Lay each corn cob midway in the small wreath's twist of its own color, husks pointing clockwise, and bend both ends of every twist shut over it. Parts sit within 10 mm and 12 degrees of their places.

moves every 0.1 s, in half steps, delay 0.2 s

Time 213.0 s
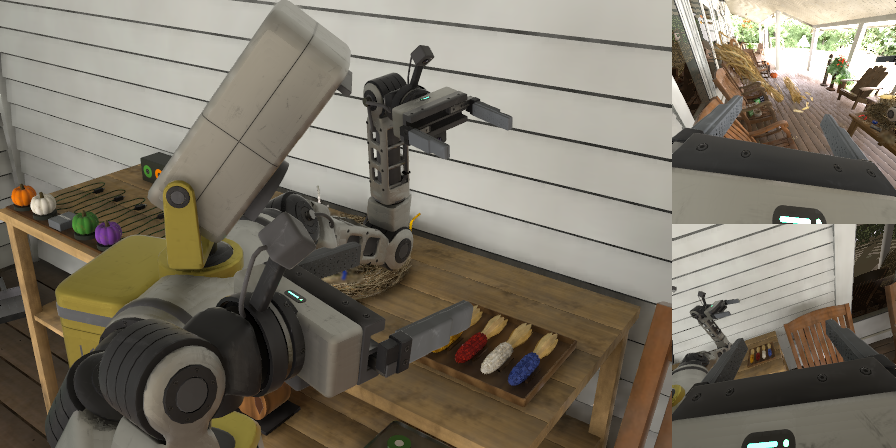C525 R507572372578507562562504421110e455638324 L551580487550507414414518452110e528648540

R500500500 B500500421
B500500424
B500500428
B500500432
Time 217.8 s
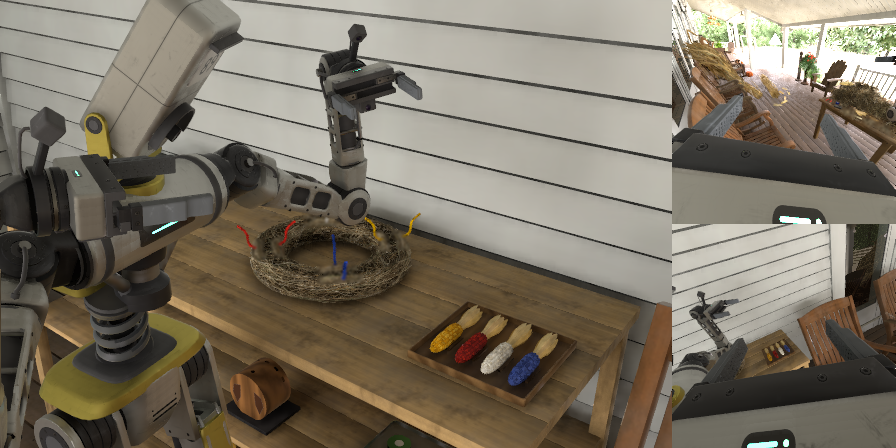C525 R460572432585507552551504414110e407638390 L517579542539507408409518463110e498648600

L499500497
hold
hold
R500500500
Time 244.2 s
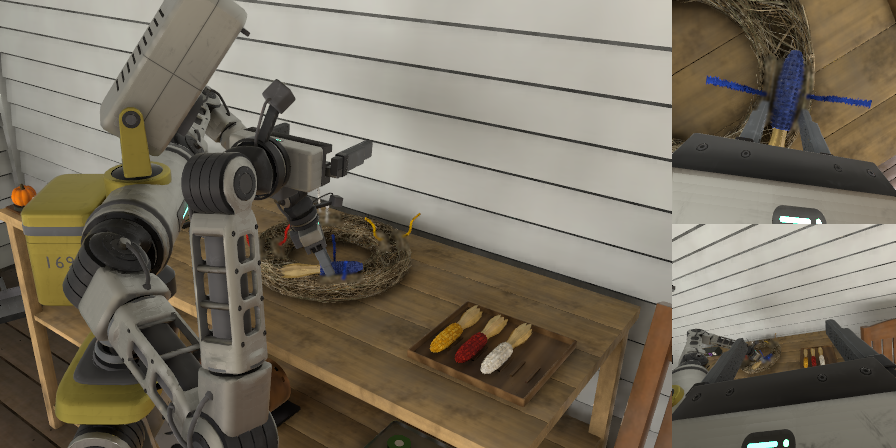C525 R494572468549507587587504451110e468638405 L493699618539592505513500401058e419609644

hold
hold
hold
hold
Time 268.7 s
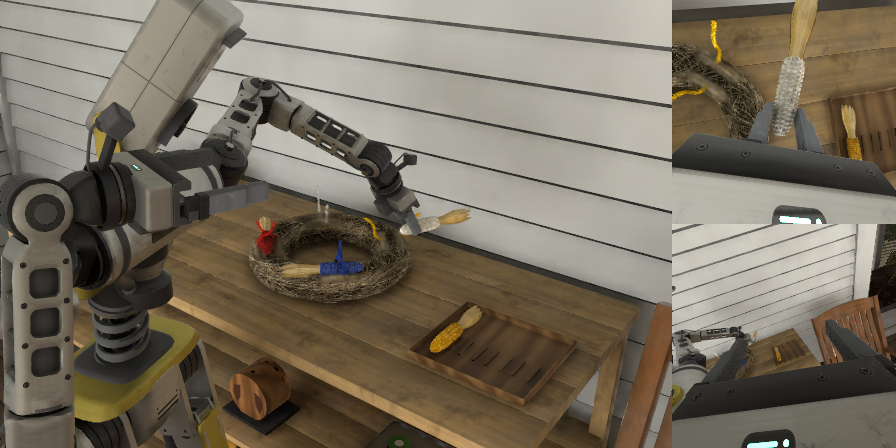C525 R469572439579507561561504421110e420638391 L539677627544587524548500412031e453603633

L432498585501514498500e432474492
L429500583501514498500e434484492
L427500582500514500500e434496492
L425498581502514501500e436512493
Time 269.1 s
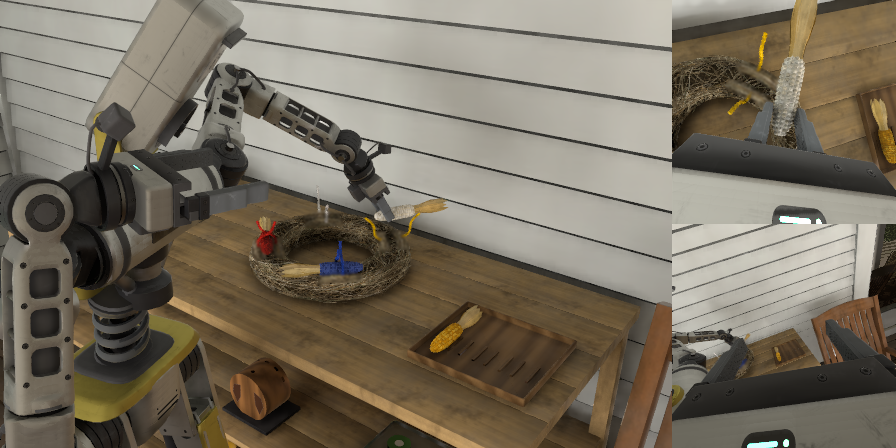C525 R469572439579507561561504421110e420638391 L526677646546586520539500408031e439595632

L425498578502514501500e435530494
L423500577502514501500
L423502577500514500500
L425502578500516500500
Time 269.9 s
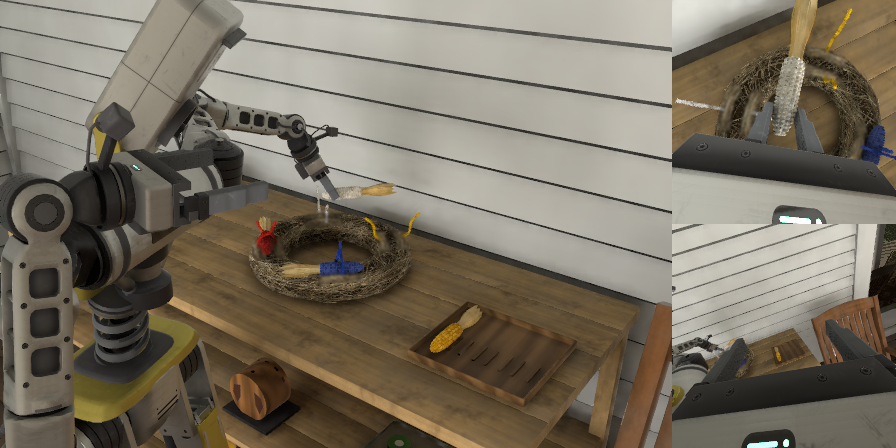C525 R469572439579507561561504421110e420638391 L494678680549586510520500402031e415608629

L457514565
L470510547502502501500
L484506525
L494504510
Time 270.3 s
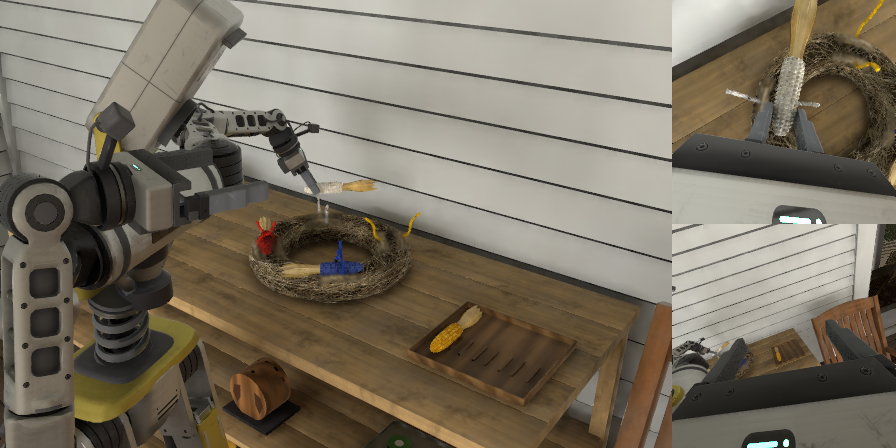C525 R469572439579507561561504421110e420638391 L483680695550586507514499401031e418618631

hold
hold
hold
L500526500
L501554503
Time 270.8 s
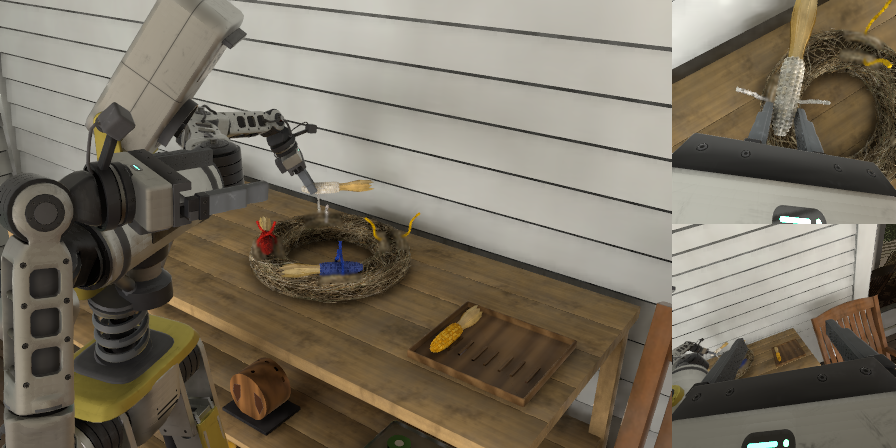C525 R469572439579507561561504421110e420638391 L482681697550587507514500401031e420619631

L501568503
L499566502
L500552500
L500534500
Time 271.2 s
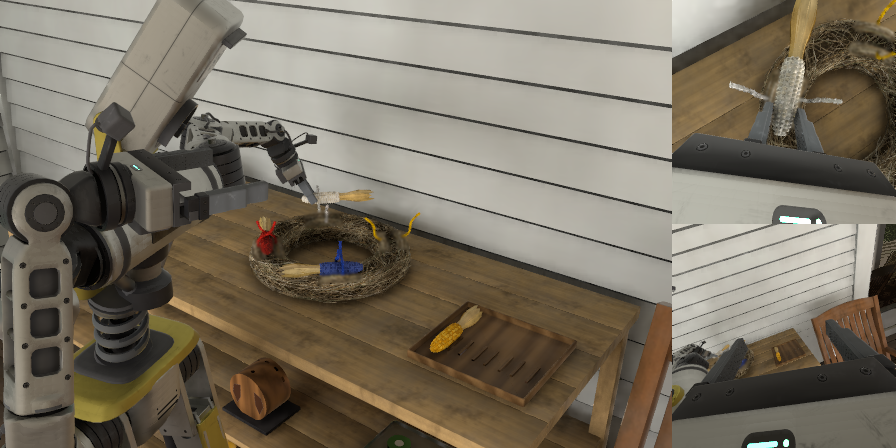C525 R469572439579507561561504421110e420638391 L482690698550586507514500401031e422624632

L500518500
L500512500500500500540
L500506500500500500540
L500502500500500500540
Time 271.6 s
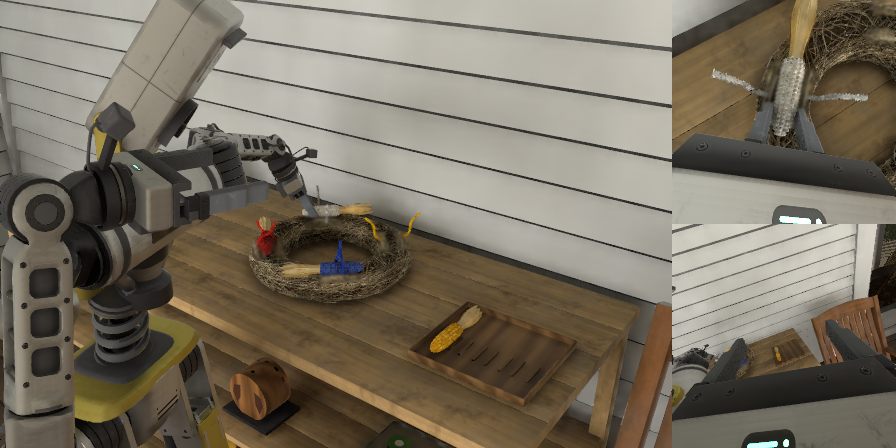C525 R469572439579507561561504421110e420638391 L482699697550587507514500401031e425629631

L500500500500500500539
hold
hold
hold
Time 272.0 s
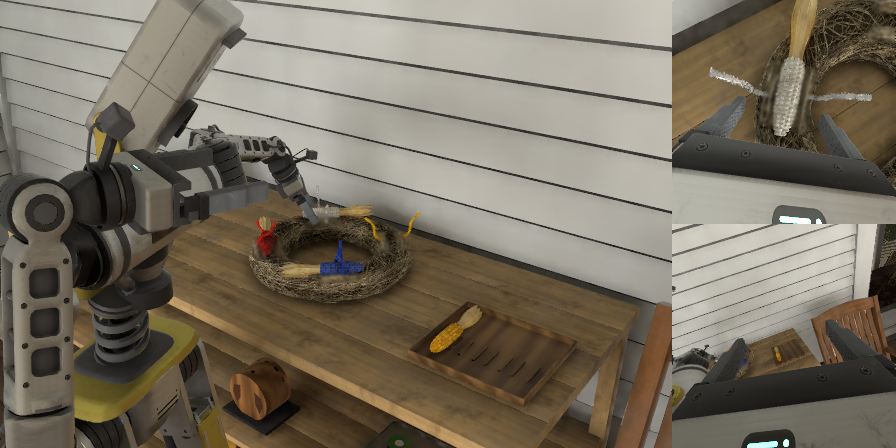C525 R469572439579507561561504421110e420638391 L482699698550587507514500401110e425630631

hold
L513498501500494500500
L528496504500488500500
L533496504500486500500e511500502
L526498504500488500500
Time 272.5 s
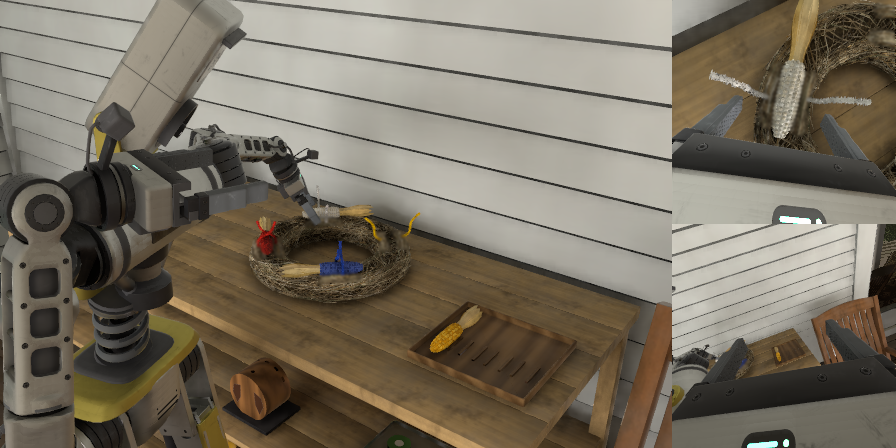C525 R469572439579507561561504421110e420638391 L484699698549586509517500401110e425630632

L514498504500492500500
L508500503
hold
hold
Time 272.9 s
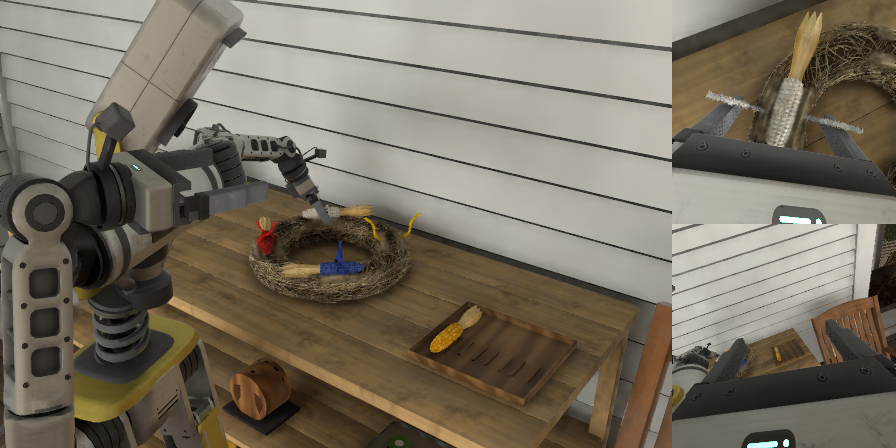C525 R469572439579507561561504421110e420638391 L488699699548587512524500403110e427629632

hold
L500500500500500500460
L500500500500500500460
L500500500500500500460
L498506499499500502490
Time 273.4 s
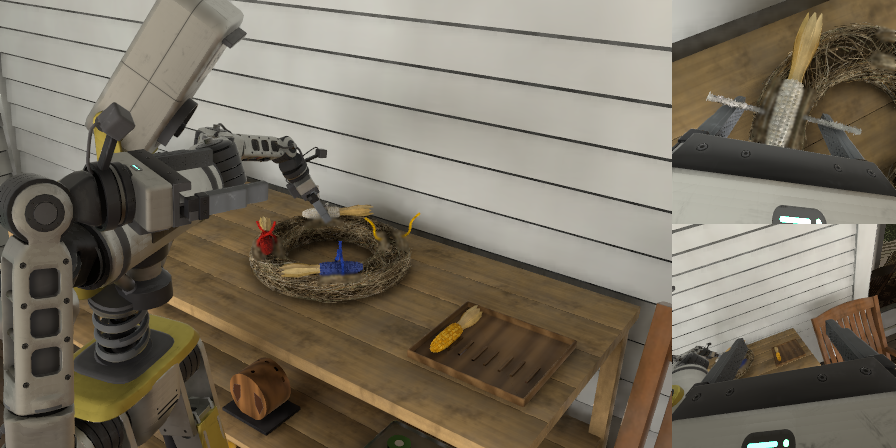C525 R469572438579507561561504421110e420638391 L489698699549586512524500403074e428629632

L499506502500500500490
L499502502500500500483
hold
hold
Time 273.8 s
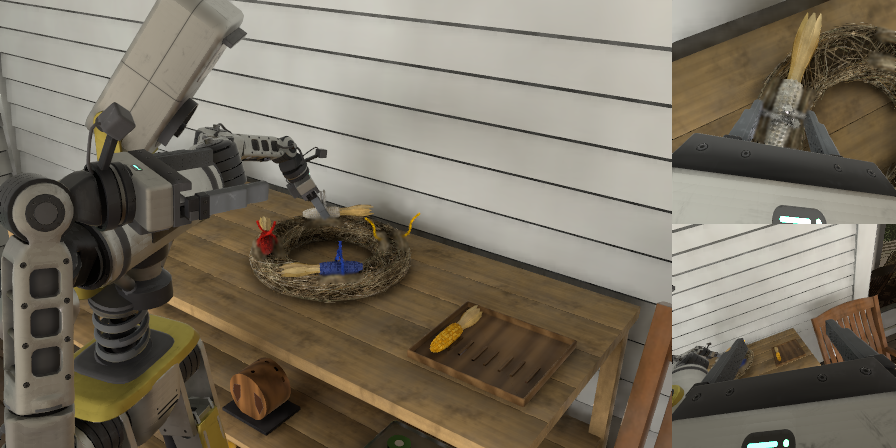C525 R469572438579507561561504421110e420638391 L489699699549586512524500403051e428629632

hold
L500500500500500500494
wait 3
L500500500500500500529
hold
hold
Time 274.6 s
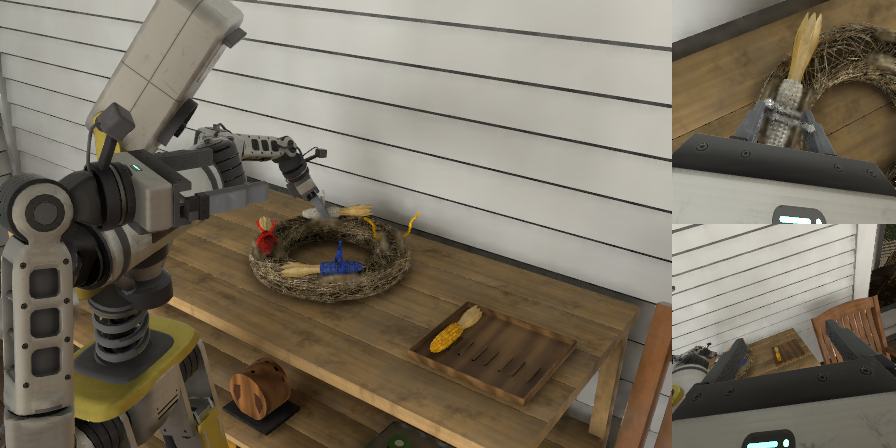C525 R469572438579507561561504421110e420638391 L489699699549587512524500403051e428629632

hold
L496488500
L489464498
L484436492
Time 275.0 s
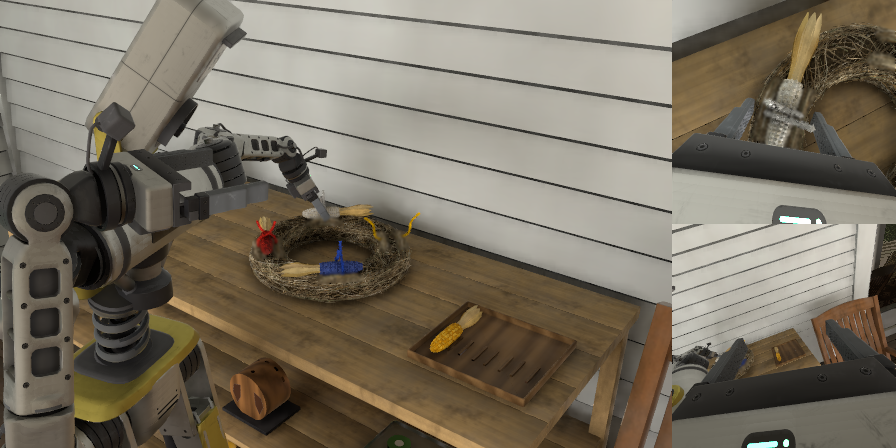C525 R469572439579507561561504421110e420638391 L488698699549587512524500403080e427629632

L481414486500502500500
L490414475500512500500
L506438461499526502500
L521466452499534502500
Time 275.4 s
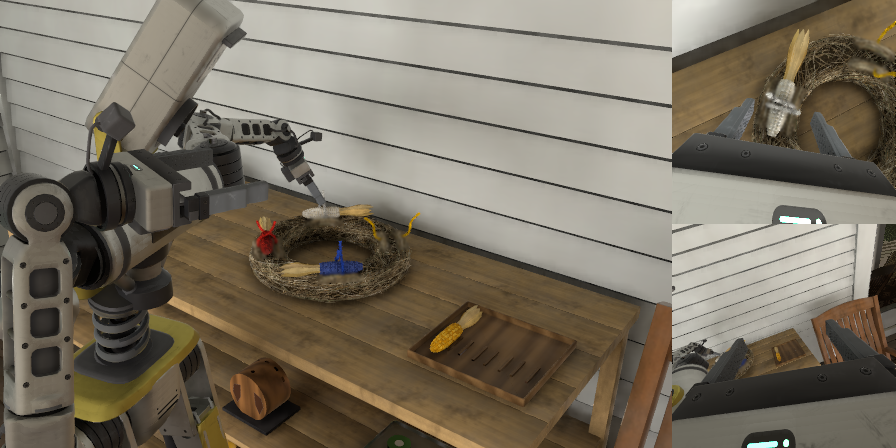C525 R469572438579507561561504421110e420638391 L485682695549587511521500402080e419618631

L528486449499538502500
L529494450499538502500
L531498451499538502500
L531500451501538503497
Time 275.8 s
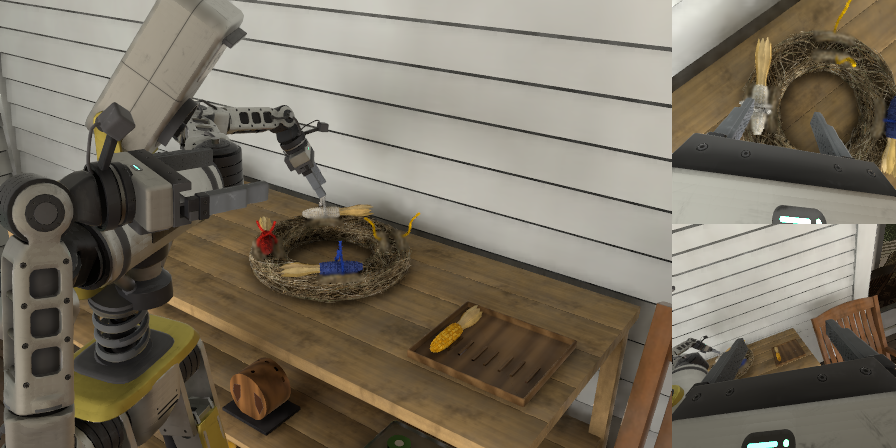C525 R469572439579507561561504421110e420638391 L490677685548588497495500400080e419616631

L531502451501540503500
L528502452499538502500
L530500453499538502500
L528500452502538501494e518506505
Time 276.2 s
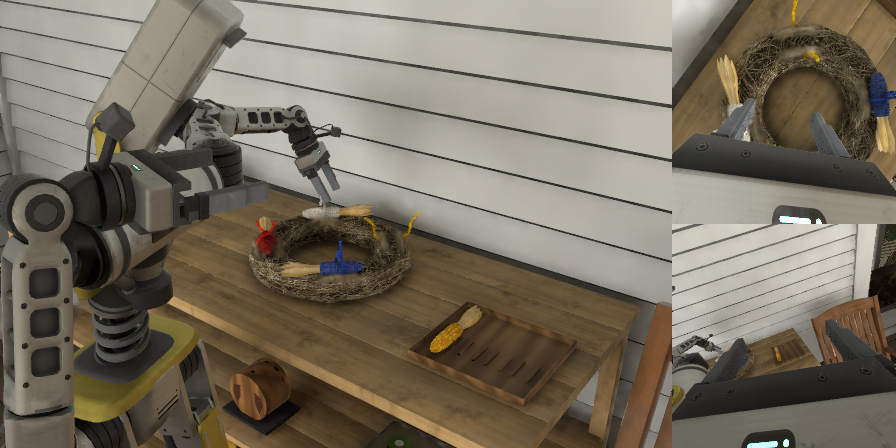C525 R469572438579507561561504421110e420638391 L496677675544588484467500406077e422616632

L527500453502538501500e522508507
L527502453501538503496
L527502453501538503500
L528500452502538501497
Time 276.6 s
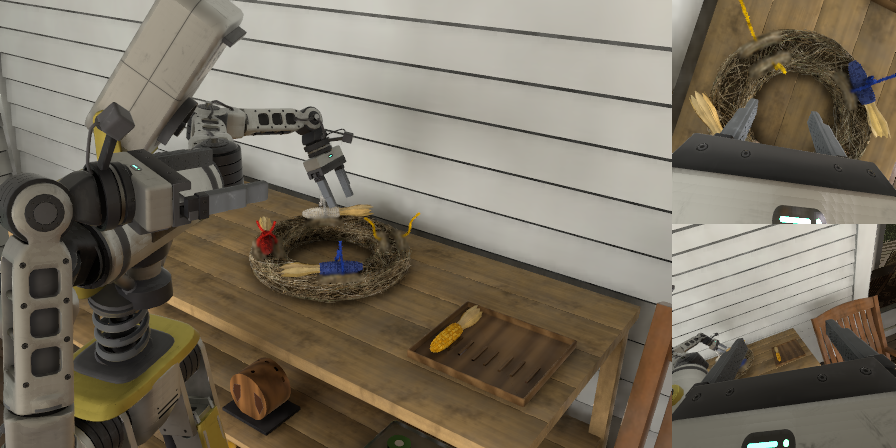C525 R469572439579507561561504421110e420638391 L501677666538589475445500417067e425617633

L527500453502536501500
L527500453501536503496
L526500455501538503500
L526500455502538501497
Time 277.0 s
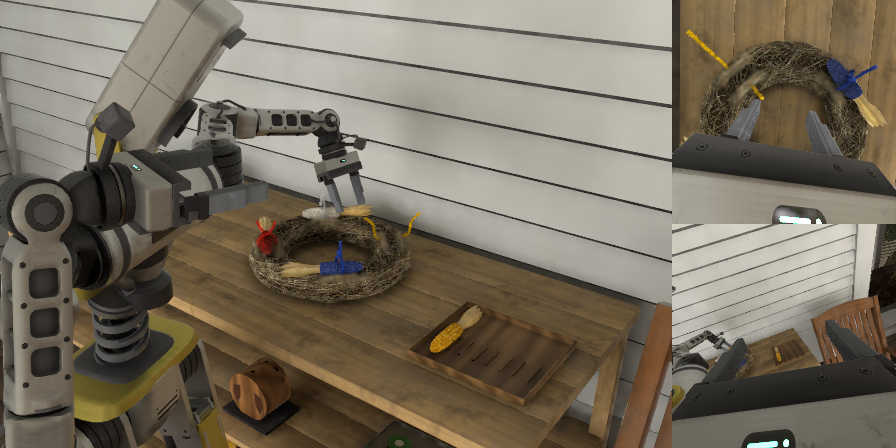C525 R469572438579507561561504421110e420638391 L507677656529590467424500435060e431617634

L528500456502538501500
L527500453502538501496
L527500453502538501500
L526500455502538501497e539506498
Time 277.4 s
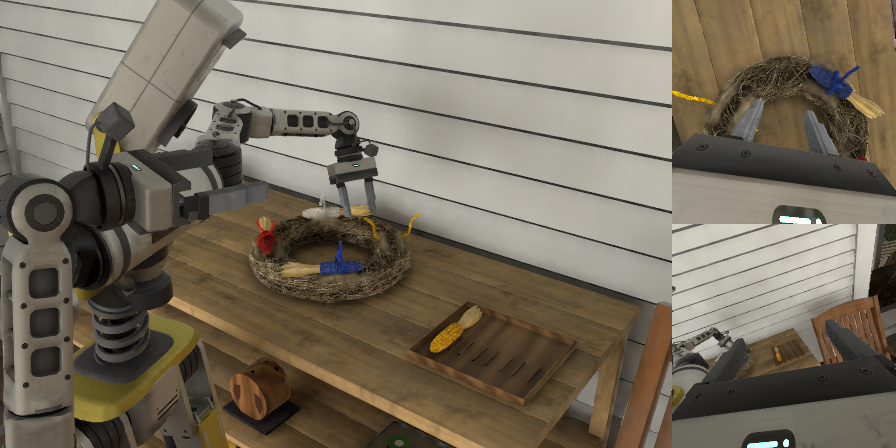C525 R469572438579507561561504421110e420638391 L513677646518590461409500459053e439616635

L527500458502538501500
L527500458500538500500
L525500457500536500500
L526500455503536499500
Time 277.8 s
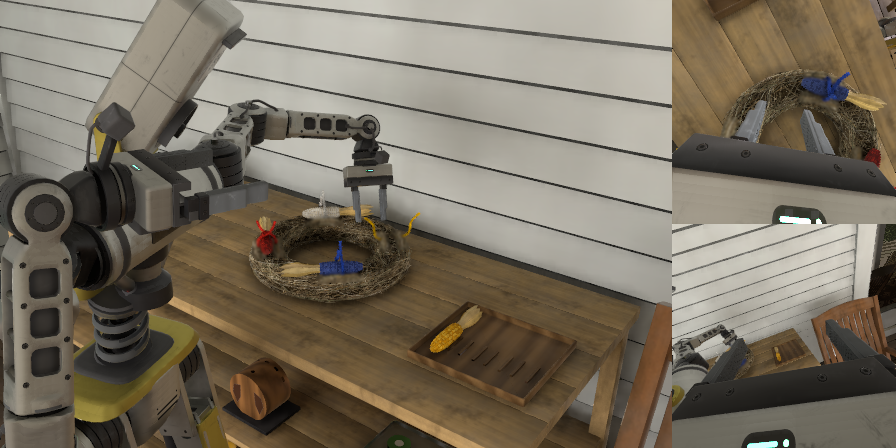C525 R469572439579507561561504421110e420638391 L519677635504591459401500490050e449616634

L526500455503538499500
L527500458503538499500
L527500458502536501500
L527500458502530501500
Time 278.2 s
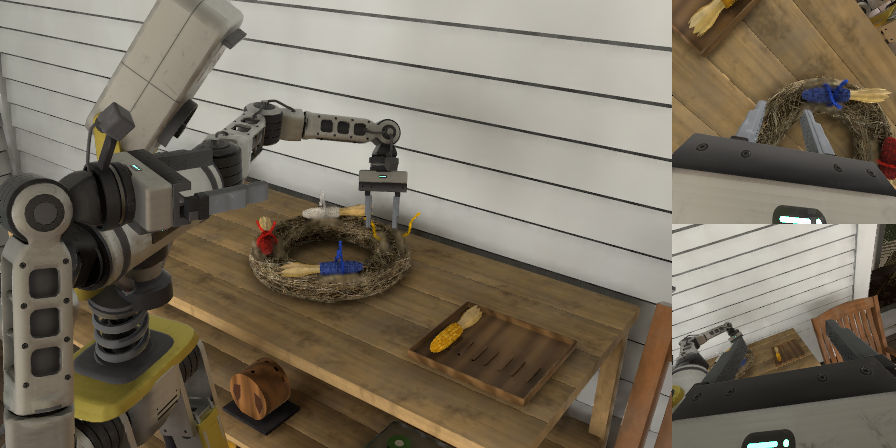C525 R469572438579507561561504421110e420638391 L524677627495592460401500514050e456616634

L526502459501520498500
L519502470501510498500
L509500486500504500500
hold
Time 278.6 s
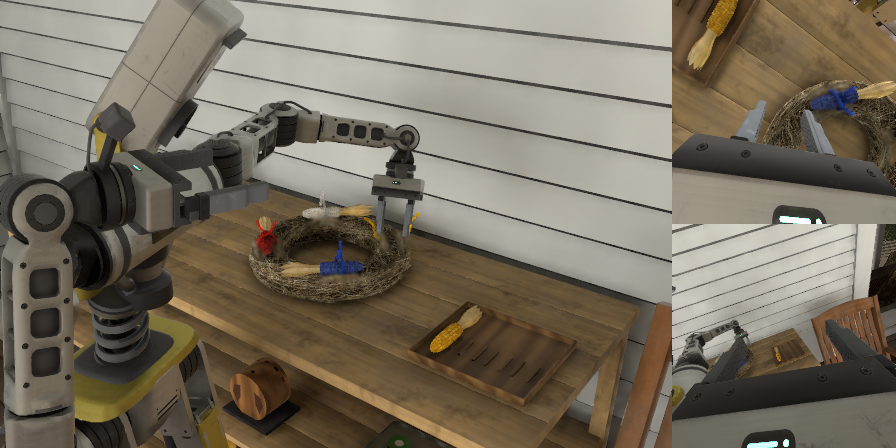C525 R469572438579507561561504421110e420638391 L530678618487592463406500533050e465616631

L500500500
hold
B500500496
B500500484
B500500467
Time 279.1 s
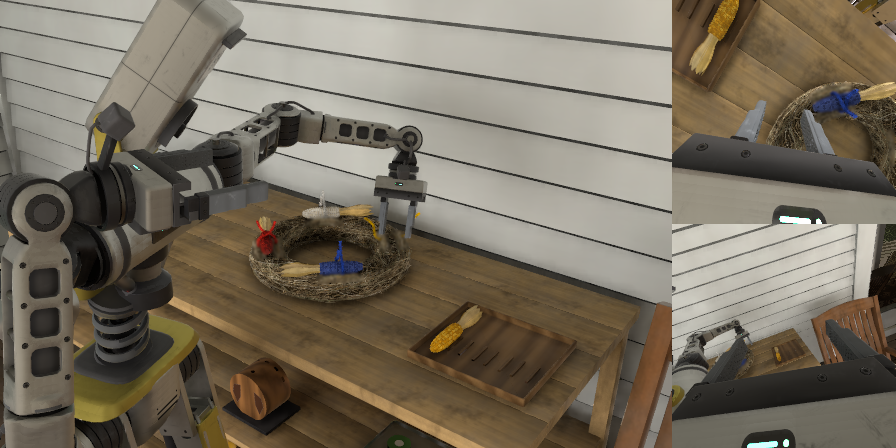C525 R469572439579507561561504421110e420638391 L530678617487592463406500533050e466616631

L500498496 B500500451
B500500439
R498500499 L501500498 B500500433
R498500499 B500500433
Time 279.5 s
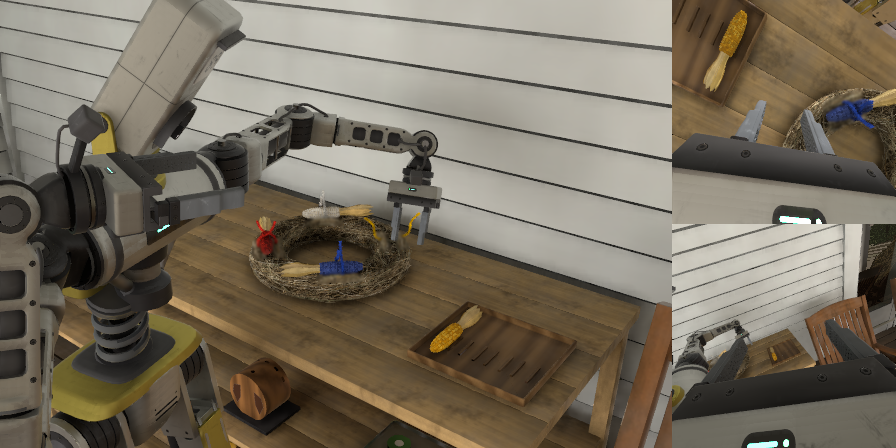C525 R462572434584507554554504416110e410638390 L538678606484592464409500541050e476616626

L500500500 B500500438
B500500448
B500500463
B500500481
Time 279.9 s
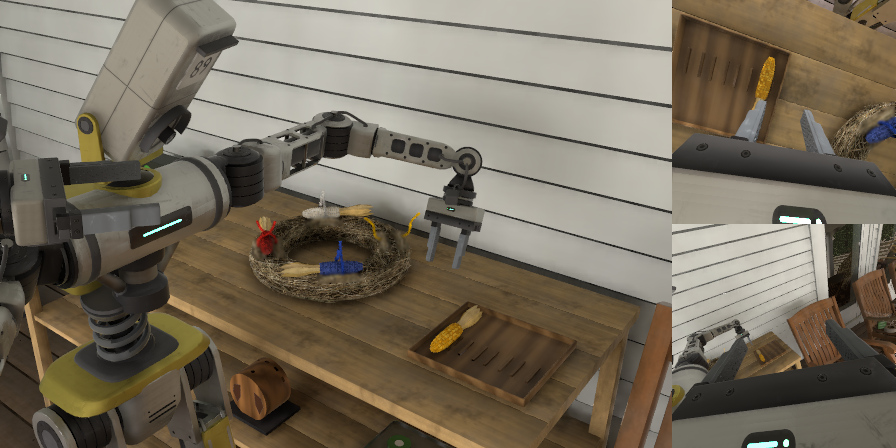C525 R446572425593507537537504407110e386638392 L554678579477592468419500558050e496616610

L500500504
R503500502
hold
hold
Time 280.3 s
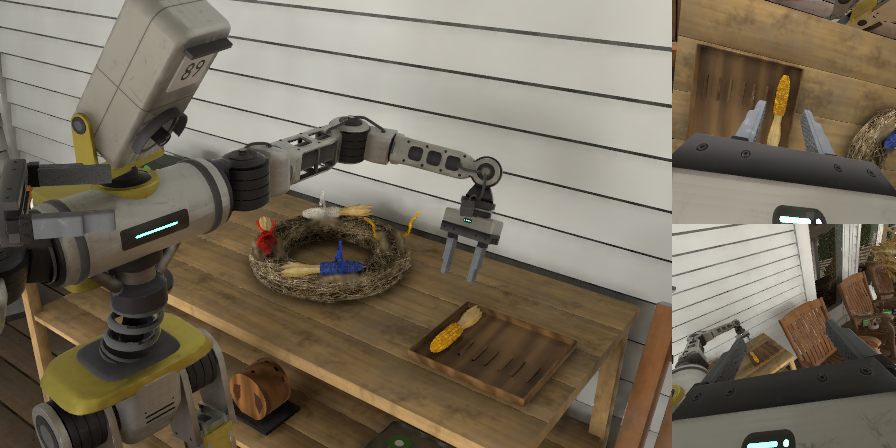C525 R439572422595507530530504405110e377638394 L558677569475592470423500564050e503616604

hold
L501522498
L502548497
L502576497
